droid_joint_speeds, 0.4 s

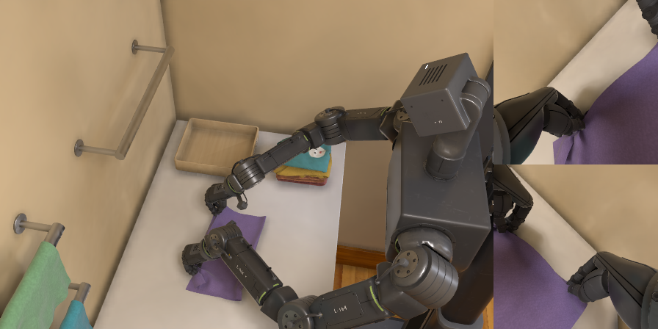R joints 44 34 -64 90 24 -62 54, 576 -142 849, 0 0 -100, 100 5 0, 0, tips 12 37 103, 18 43 106, 3 41 105, -11 38 102, -24 40 91. L joints 38 7 -51 69 8 -65 45, 593 26 815, -3 1 -100, -100 5 3, 0, tips 14 -35 105, 19 -44 106, 4 -42 106, -11 -38 103, -23 -40 92. Torso joints 785. Base. Camera 302 765 2121, 13 -65 -75, -98 -20 0

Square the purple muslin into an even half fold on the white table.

[0.00, 0.00, 0.00, 0.00, 0.00, 0.00, 0.00, 1.00, 0.000, 0.000, 0.000, 0.000, 0.000, 0.000, 0.000, 0.000, 0.000, 0.000, 0.000, 0.000, 0.000, 0.000, 0.000, 0.00, 0.00, 0.00, 0.01, 0.00, -0.01, 0.00, 1.00, 0.000, 0.005, 0.002, -0.001, -0.002, 0.003, -0.002, -0.002, 0.002, 0.000, 0.000, 0.000, 0.000, 0.000, 0.000, 0.000, 0.000, 0.000, 0.000]
